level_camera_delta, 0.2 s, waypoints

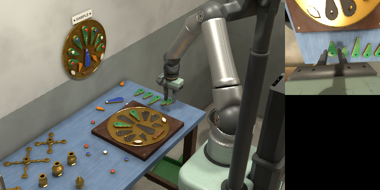R 133 1061 1564, 0 100 0, -82 0 57, 33. Camera 1124, 0 55 83, 100 0 0

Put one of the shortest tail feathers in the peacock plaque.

R463489454500494500490
